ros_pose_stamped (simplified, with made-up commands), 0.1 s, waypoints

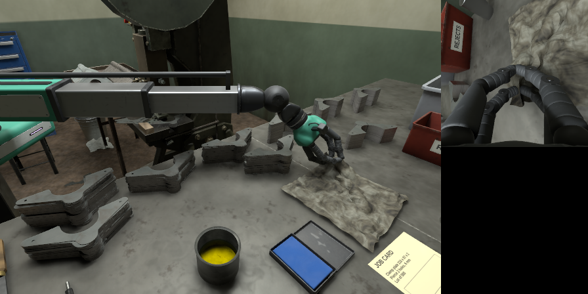R 1143 102 825, 76 -6 -65, -57 -56 -60, 0, tips 18 -2 147, 18 7 148, -18 16 145, -18 1 144. Camera 899 -538 1220, -12 85 -52, 99 14 -1
pose: {position: {x: 1.1430, y: 0.1015, z: 0.8254}, orientation: {x: -0.796, y: 0.437, z: -0.383, w: 0.170}}
gripper: {position: 0.0000}
thumb: {thumb_x: 0.0184, thumb_y: -0.0024, thumb_z: 0.1474}
index: {index_x: 0.0184, index_y: 0.0068, index_z: 0.1483}
middle: {middle_x: -0.0184, middle_y: 0.0156, middle_z: 0.1448}
ring: {ring_x: -0.0184, ring_y: 0.0010, ring_z: 0.1444}

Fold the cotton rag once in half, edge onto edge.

pose: {position: {x: 1.1188, y: 0.0774, z: 0.8466}, orientation: {x: -0.762, y: 0.448, z: -0.402, w: 0.238}}
thumb: {thumb_x: 0.0184, thumb_y: 0.0254, thumb_z: 0.1292}
index: {index_x: 0.0184, index_y: -0.0329, index_z: 0.1197}
middle: {middle_x: -0.0184, middle_y: -0.0161, middle_z: 0.1273}
ring: {ring_x: -0.0184, ring_y: 0.0306, ring_z: 0.1220}
